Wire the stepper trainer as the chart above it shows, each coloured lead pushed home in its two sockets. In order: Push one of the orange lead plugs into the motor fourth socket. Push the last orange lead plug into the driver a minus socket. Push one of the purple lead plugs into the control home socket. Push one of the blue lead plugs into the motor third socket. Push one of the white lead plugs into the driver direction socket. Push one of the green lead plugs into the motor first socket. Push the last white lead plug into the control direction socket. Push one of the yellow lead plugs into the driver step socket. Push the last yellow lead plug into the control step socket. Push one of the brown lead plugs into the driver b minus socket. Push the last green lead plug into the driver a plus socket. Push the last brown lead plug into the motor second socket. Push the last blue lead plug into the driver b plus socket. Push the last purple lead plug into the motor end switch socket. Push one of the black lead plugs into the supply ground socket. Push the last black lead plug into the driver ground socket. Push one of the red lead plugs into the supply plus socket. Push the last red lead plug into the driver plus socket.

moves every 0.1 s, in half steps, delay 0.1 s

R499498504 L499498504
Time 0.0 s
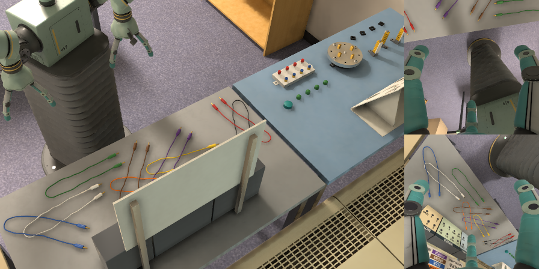C552 R367759485500600500555500583142t500418647i571541647m429541647e300715501 L441757546500600500445500417142t500582647i571459647m429459647e448716614

B502501498
B509505493
B518510486
B527515478
B535519472
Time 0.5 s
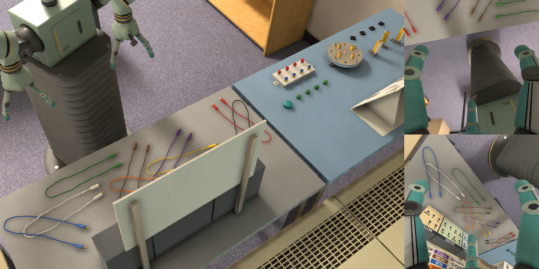C552 R369759484501600500559500581142t500418647i571541647m429541647e304715502 L445757542500600500442500419142t500582647i571459647m429459647e456716610

B542522467
B547525462
B551527459
B553528457
B554528457
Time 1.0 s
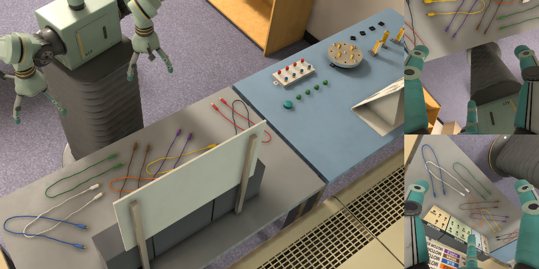C552 R379759480500600500568500573142t500418647i571541647m429541647e314715506 L462757527500600500432500427142t500582647i571459647m429459647e477716595

R498496504 B553527457
B550526459
B546525463
B541522467
B534518472
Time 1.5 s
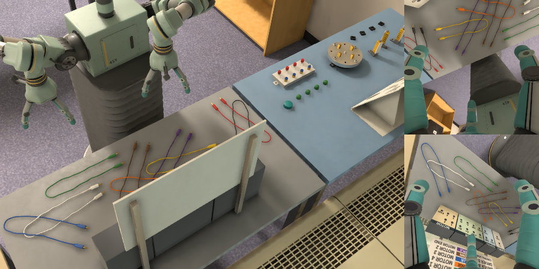C552 R389759473500600500579500562142t500418647i571541647m429541647e328715509 L478757507500600500422500438142t500582647i571459647m429459647e503716572

B526514479
B518510486
B509505493
hold
hold
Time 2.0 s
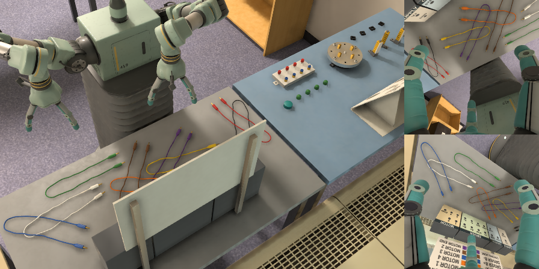C552 R392759469500600500582500557142t500418647i571541647m429541647e334715510 L483757499500600500418500443142t500582647i571459647m429459647e514716560

hold
hold
hold
L506500502 E504502
E523511
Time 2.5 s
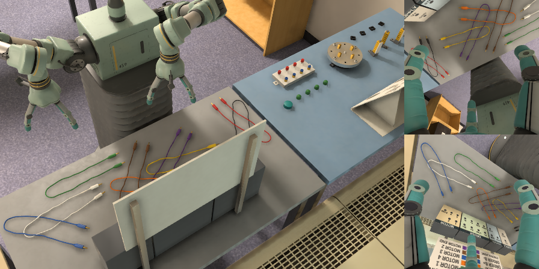C552 R391759470500600500582500557142t500418647i571541647m429541647e335715509 L483757499500600500418500443142t500582647i571459647m429459647e514716560

E549525
E570535
E571536
E551526
hold
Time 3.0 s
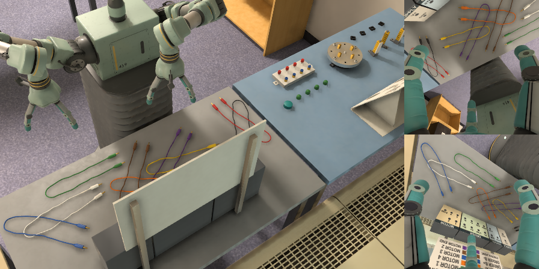C552 R391759470500600500582500557142t500418647i571541647m429541647e334715509 L482757499500600500418500443142t500582647i571459647m429459647e514716560

hold
hold
hold
hold
hold
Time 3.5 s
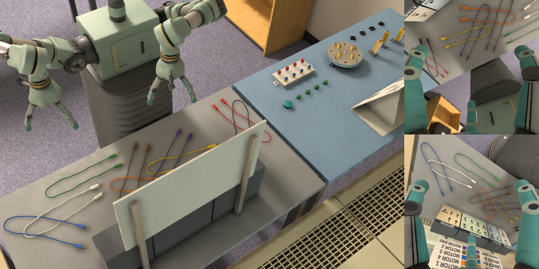C552 R391759470500600500582500557142t500418647i571541647m429541647e334715509 L483757499500600500418500443142t500582647i571459647m429459647e514716560

R498500503498490489500 L494502501496512512500
R496502502498478479500 L489508498494522523500
R494504501497470469500 L485512497491528530500
R497504501496468468500 L482510497487528533500
R501504503494468469500 L481506496486528534500
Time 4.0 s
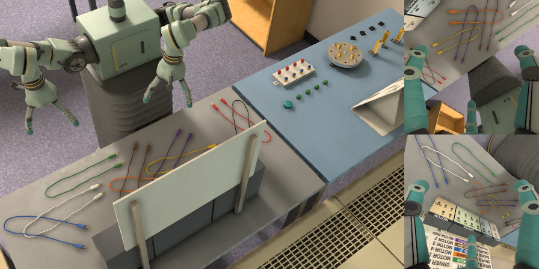C552 R391760469513599500573490567142t500418647i571541647m429541647e329721509 L480759498487599497412487454142t500582647i571459647m429459647e519720560

R505504503493468471500 L482502497486528534500
R509502504492468470500 L483500500483526535500
R512500504490468469500 L484496501483524535500
R517498504490468469500 L484492501482522536500
R518496505490468469500 L484488501481520535500
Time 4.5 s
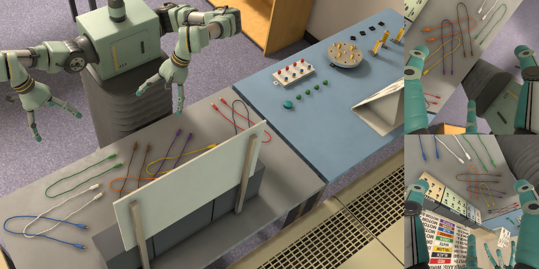C552 R393761469537593500551480584142t500418647i571541647m429541647e320735506 L475759497460591491412459475142t500582647i571459647m429459647e529730559

R520496506487470469500 L486484503479518537500
R522494508486470468500 L487480505478518536500
R524492507486470468500 L491474506477516537500
R526488508486470468500 L493470507477514537500
R526486508486472468500 L497468508477512537500
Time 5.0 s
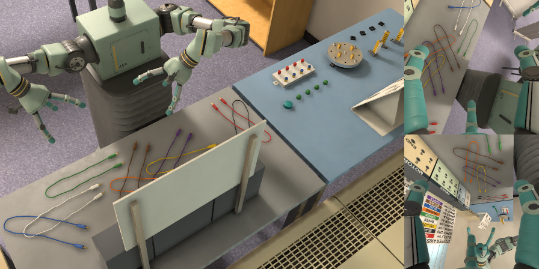C552 R399759470560580504521480596142t500418647i571541647m429541647e316750503 L471754496433572484427432498142t500582647i571459647m429459647e540745561

R528484509484474467500 L499466509477512537500
R529482510484474467500 L503462509476510539500
R529478510482476466500 L505458511474506538500
R530474509482476466500 L509454511474504538500
R529472510481478465500 L513452514474502538500
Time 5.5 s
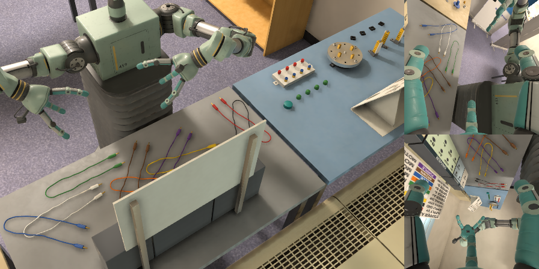C552 R405756471575565507500489599142t500418647i571541647m429541647e315757501 L471746497416549478447417515142t500582647i571459647m429459647e545756562

R529470510482480463500 L519450515476502539500
R529468510482482463500 L523448516476500539500
R529464508483482461500 L528446519476498539500
R529462508481484460500 L532444520476496539500
R525458505482488459500 L538444522476494539500
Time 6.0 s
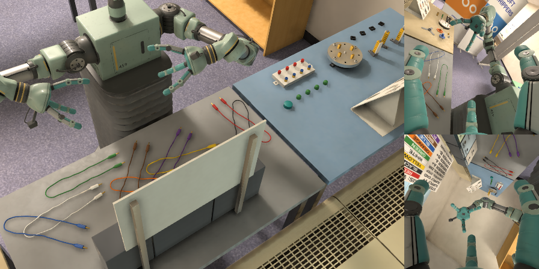C552 R413748473590541513482508598142t500418647i571541647m429541647e315765500 L476733500406515471475409534142t500582647i571459647m429459647e550772566

R524456504482490459500 L540444523476494539500
R522454500483494457500 L545444526476492539500
R520452499483496457500 L549442527476490539500
R518450495486500457500 L556442529478490538500
R516450491486502457500 L559442531478488538500
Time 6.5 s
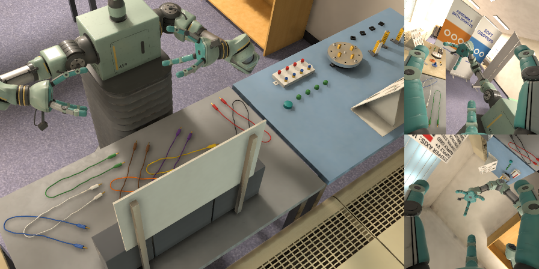C552 R418738473598514515482525595142t500418647i571541647m429541647e315769500 L485721504408484465497413549142t500582647i571459647m429459647e551783569

R511450484488506458500 L564444534480488540500
R509450477489510456500 L567446537480486540500
R506452470491516457500 L570448539482486541500
R503456463492520458500 L573450538483484539500
R499462456496524461500 L576452541484484540500
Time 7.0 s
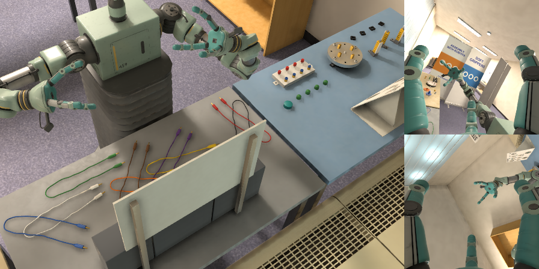C552 R421725466598479506502537593142t500418647i571541647m429541647e315772499 L502707512423450460517424563142t500582647i571459647m429459647e551796573

R496470446499528466500 L580454543484484540500
R494482435503534471500 L580458546486482541500
R494492431505538475500 L580462543489482541500
R495504436507536483500 L569470538493484534500
R497514444508530491500 L556478531495488528500
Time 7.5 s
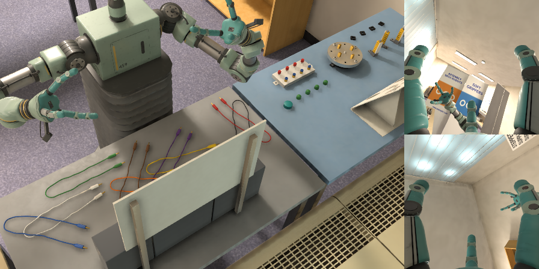C552 R420721450589459482532532589142t500418647i571541647m429541647e315773499 L520698520448426457529437572142t500582647i571459647m429459647e551803578

R495518451509526497500 L547482527496490524500
R497522459510524500500e501492498 L538486522496492519500
R498524467508520503500e501496498 L532490517497492515500e501504506
R503528475508516506500e503506495 L526492515499494512500e499504502
R503526478507514507500 L524494514499494512500e506502516
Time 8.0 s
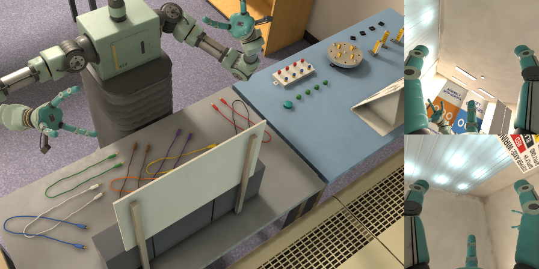C552 R420726440585460466546526585142t500418647i571541647m429541647e315772499 L529695524461419456532443576142t500582647i571459647m429459647e552805581

R505528479507514507500 L524494514499494512500e510500521
R510536475508514510500 L527494514501492513500e513498526
R522556469512518518500 L537496516502490518500
R532574464516522526500 L549498517506488523500
R541586465516522533500 L560502515506484526500
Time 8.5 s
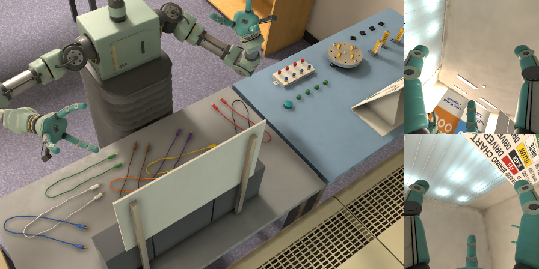C552 R423736432583471453554525580142t500418647i571541647m429541647e318777496 L536694526473416453534446577142t500582647i571459647m429459647e555805587

R544586475513520538500 L563510512511482527500
R546582486510516541500 L569520506512480528500
R545576495508510545500 L572528501517476529500
R544570503505506545500 L576536496521474526500
R539564510503502546500 L577542495525472527500
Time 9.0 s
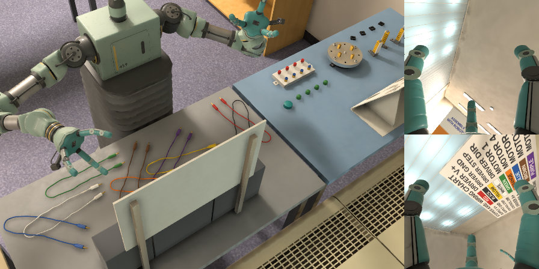C552 R433756426581500441555535576142t500418647i571541647m429541647e325784489 L551698527498418443534446577142t500582647i571459647m429459647e563797607

R537560516501500544500 L575550493527472524500
R532554517500498546500 L572554494528472522500
R528548519498496545500 L568560496530472520500
R522542520495496545500 L564564498531474519500
R519538522494494544500 L560568500534474518500
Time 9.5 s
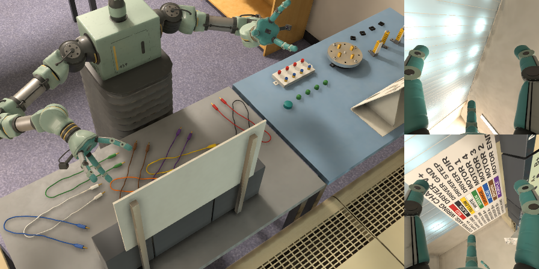C552 R440770429576528442539552576142t500418647i571541647m429541647e334784482 L569711525525433430528436571142t500582647i571459647m429459647e565787624

R512532521491494545500 L558570501535476517500
R508528520491494545500 L553572505536476515500
R502524518491496545500 L549576507536478515500
R497520515489496544500 L545578509537480513500
R492514512490498539500 L538572509535482512500
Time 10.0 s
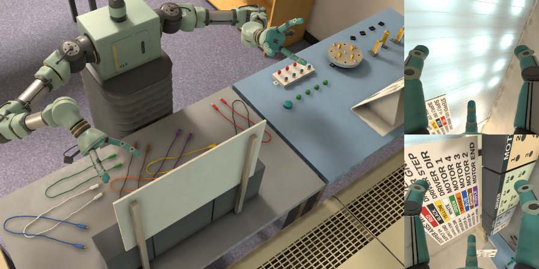C552 R443778434565549442515567573142t500418647i571541647m429541647e341782477 L582729525546458422525422557142t500582647i571459647m429459647e565781634

R493506507493498524500 L522546508524488507500
R495502504496500512500
hold
R499498502
hold
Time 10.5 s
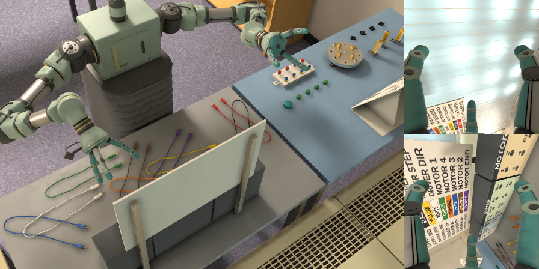C552 R441780434558555440504571570142t500418647i571541647m429541647e345779475 L586737526553470420525416548142t500582647i571459647m429459647e564779638

hold
hold
R498494503 L498494503
R497494505
hold
L498496503
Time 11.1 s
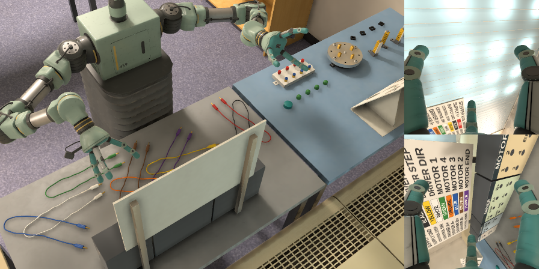C552 R442779435558555440504571570142t500418647i571541647m429541647e345779475 L586737526553470420525416548142t500582647i571459647m429459647e564779638

hold
hold
R493500503496498512500 L507528507514496505500
R485502504492498526500 L516558511529492508500
R479502505489500534500 L522580518539488510500
R478500504489500534500 L520586521542490510500
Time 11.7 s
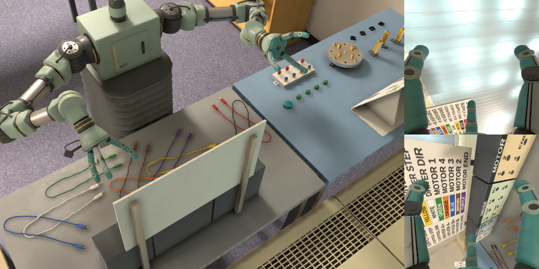C552 R440780435553559439497573568142t500418647i571541647m429541647e346778475 L588743527556480419526412540142t500582647i571459647m429459647e564778640

R477498501488502531500 L514588522544492511500
R476496500491502528500 L509588523545494509500
R474496499492502526500 L500584524545498509500
R474494499493502524500 L496582527545500509500
R474494499492504522500 L489582526545504509500
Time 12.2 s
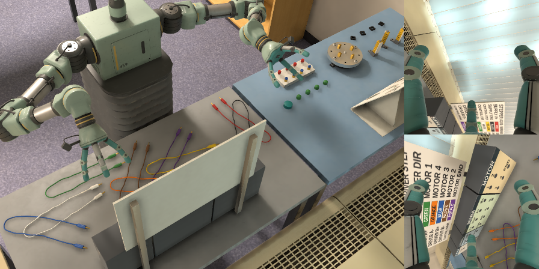C552 R434780435539564434481576562142t500418647i571541647m429541647e348774473 L591764531560512421531406510142t500582647i571459647m429459647e563776645

R474492499493504517500 L485580529543506508500
L480578530543510508500
R490496500499502504500 L474574531542514510500
L468570532542516510500
R497498501 L464566531540518508500
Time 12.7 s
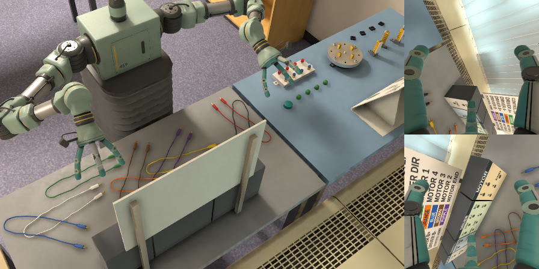C552 R430780434531565431475576560142t500418647i571541647m429541647e349771473 L586785538552544427537411473142t500582647i571459647m429459647e561775650

L458562532539522507500
L456558533537524506500
L457550531533524506500
L462538527527522507500
L474522516517514504500
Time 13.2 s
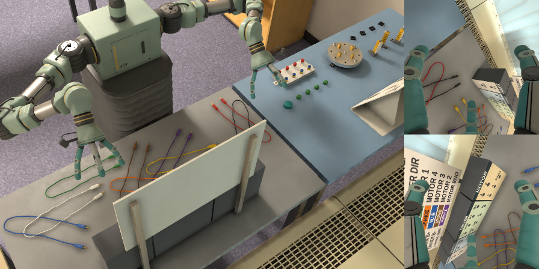C552 R430780434531565431475576560142t500418647i571541647m429541647e349771473 L577799545537565434534424445142t500582647i571459647m429459647e560774653

L487508508
hold
L499498502
hold
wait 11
R515516513502492501500t500508500i493496500m507496500
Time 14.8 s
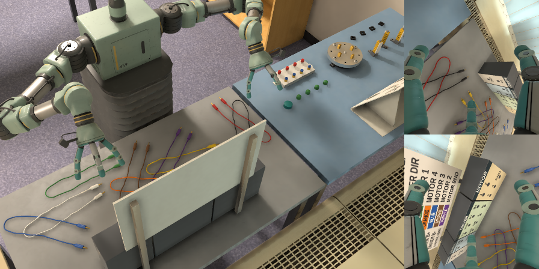C552 R430780434531565431475576560142t500418647i571541647m429541647e349771473 L575800546535567435533426441142t500582647i571459647m429459647e560774654

R536534525503482502500t500512500i490494500m510494500
R557554537505470503500t500511500i490495500m510495500
R568564542505464503500t500508499i491495499m509495499
R575570547507460505500t500506500i491495500m509495500
R578572549507460505500t500505500i491494500m509494500
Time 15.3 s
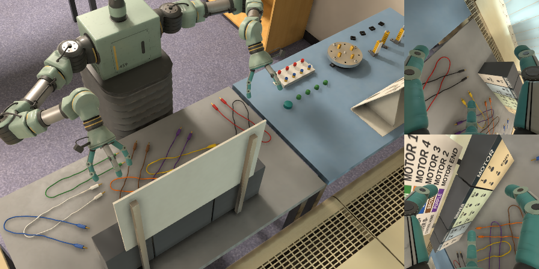C552 R441790440541568440462573557116t500433647i557533647m443533647e352776472 L576800546535567435533426441142t500582647i571459647m429459647e560774654

R578572549507460505500t500506500i490494500m510494500e544556489
R577574551505458506500t500507500i490494500m510494500e547560491
R578574549505458506500t500508500i490494500m510494500
R578574549505460506500t500508500i490494497m510494497
R578574549504460505500t500508500i490494493m510494493
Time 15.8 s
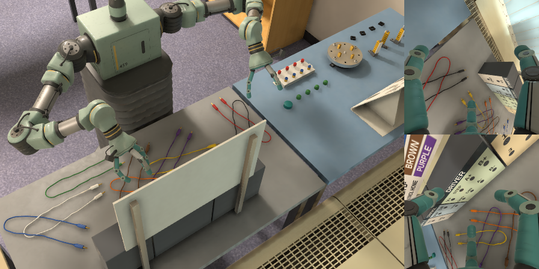C552 R461809453555574460441568544083t500445647i540523646m460523646e364790470 L576800546535567435533426441142t500582647i571459647m429459647e560774654

R578574549503460507500t500508500i490494490m510494490
R576574548503460507500t500509500i489494489m511494489
R578574549503460507500t500512494i490494493m510494493
R578574549503458507500t500512490i491495496m509495496
R579572547503458507500t500512488i496498499m504498499
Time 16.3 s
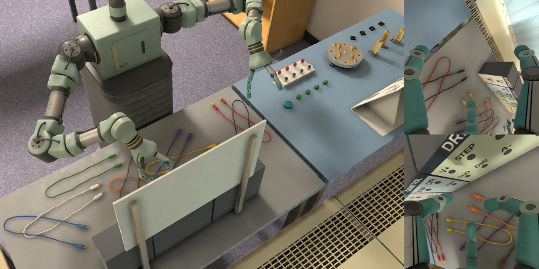C552 R480826464560578480426563524046t500462641i524514633m476514633e377801470 L576800546535567435533426441142t500582647i571459647m429459647e560774654

R576576545502460508500t500511491i496498499m504498499
R568580542502462508500t500508496
R552584534500464507500t500506499e557554523
R534582521499468504500t500501501
R515574510501478503500t500497501i494497497m506497497
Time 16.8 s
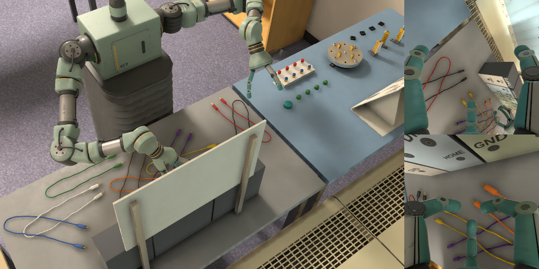C552 R494843472558581497419558504033t500474633i520512632m480512632e390809473 L576800546535567435533426441142t500582647i571459647m429459647e560774654

R502558504499488502500t500503499i500500501m500500501
R497534501t500504499i501501501m499501501
hold
R497500501
Ri500499500m500499500
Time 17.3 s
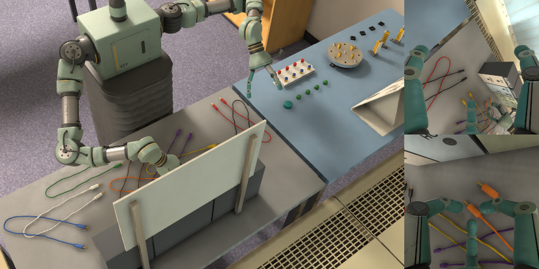C552 R495853473557582501418557497030t500476633i520512633m480512633e392816476 L576800546535567435533426441142t500582647i571459647m429459647e560774654

Rt500502498i497498498m503498498
Rt500502500i499499500m501499500
Rt500502499i497499499m503499499
Rt500504499i495497498m505497498
Rt500500501i501500501m499500501
Rt500499501i502501501m498501501
hold
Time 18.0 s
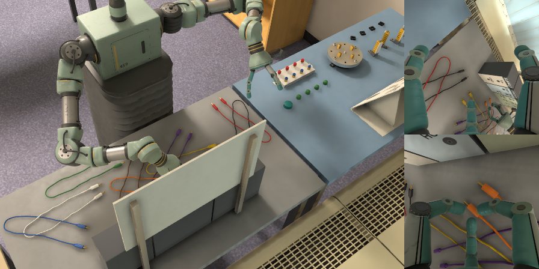C552 R495853473557582501418557497023t500480632i517509632m483509632e392816476 L576800546535567435533426441142t500582647i571459647m429459647e560774654

hold
hold
hold
R496498499
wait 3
R503506509501498498500
R508514520
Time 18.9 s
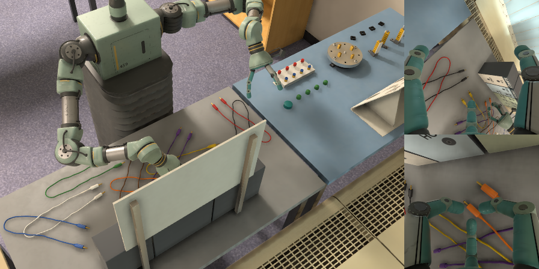C552 R495853473557582501418557497026t500479632i518510632m482510632e391816476 L576800546535567435533426441142t500582647i571459647m429459647e560774654

R510526524
R508532520
R505530511
R501524506
R499512502
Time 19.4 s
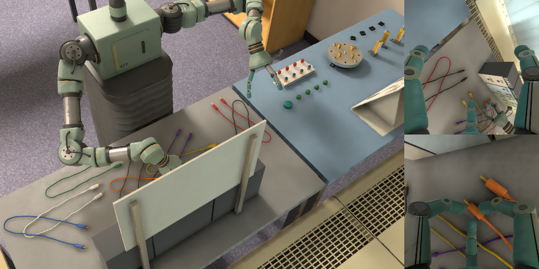C552 R497860477557582502418557497026t500479632i518510632m482510632e393821478 L576800546535567435533426441142t500582647i571459647m429459647e560774654

hold
R497500501502500501500
Rt500505500i496498500m504498500
hold
Rt500505500i496498500m504498500
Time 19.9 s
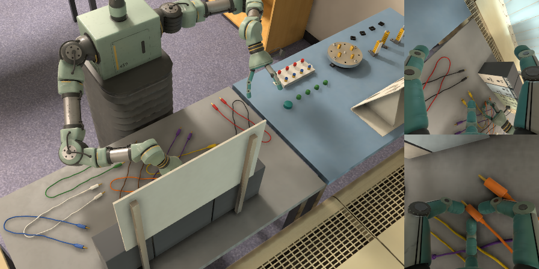C552 R497860477557582503418557497024t500480633i518510632m482510632e393821479 L576800546535567435533426441142t500582647i571459647m429459647e560774654

Rt500504500i496498500m504498500
Rt500504500i496499500m504498500
Rt500504500i496499500m504498500
Rt500499500i499500500m501500500
Rt500501498i496498497m504498497
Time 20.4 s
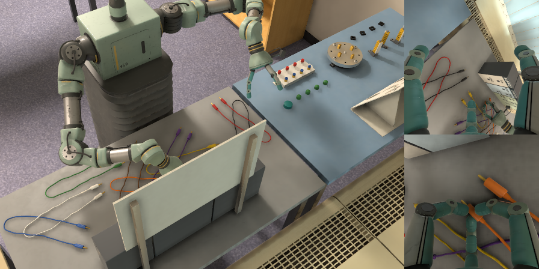C552 R497861477557582503418557497012t500487633i513507633m488507633e393821479 L576800546535567435533426441142t500582647i571459647m429459647e560774654

Rt500502498
Rt500504498i494498496m505498496
Ri493498496m506498496
Ri493497496m507497496
R497496501i492497495m508497495
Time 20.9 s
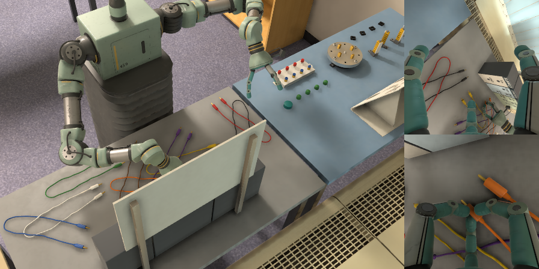C552 R497861477557582503418557497010t500489631i513506632m488506632e393821479 L576800546535567435533426441142t500582647i571459647m429459647e560774654

R497490501t500503499i491496494m509497494
R497482501i490496494m510497494
R497472501i490496493m510497493
R497474501i489496493m511497493
Ri489497493
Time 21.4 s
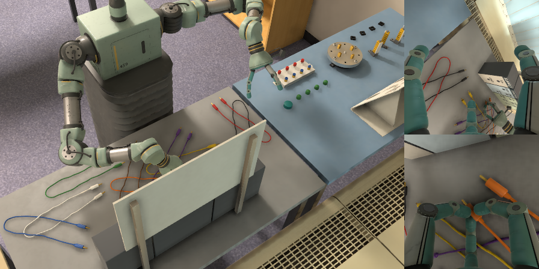C552 R497858477557582503418557497008t500490630i513505632m488505632e393819478 L576800546535567435533426441142t500582647i571459647m429459647e560774654

R497492501t500501500
hold
hold
hold
R497474501499502497500t500502500i486497491m513496491
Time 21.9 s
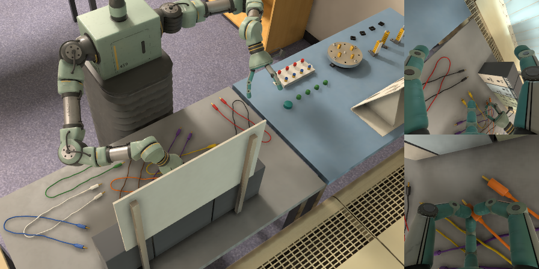C552 R497857477557582503418557497008t500491630i513505632m488505632e393818477 L576800546535567435533426441142t500582647i571459647m429459647e560774654

R493450495499506497500i486497490m514496490
R474426477499516497500
R451420459501526496500
R428422438499532494500i485497490
R414434431500534493500e421468487
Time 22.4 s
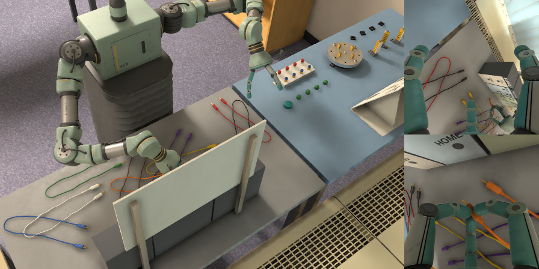C552 R493846473559581498419559504008t500491630i513506632m488506632e390813474 L576800546535567435533426441142t500582647i571459647m429459647e560774654

R402450427500536493500m514497490e410476496
R394466429500538493500e405484505
R390480431497538493500t500501500
R387490432496536495500m515497490
R385496435496536495500
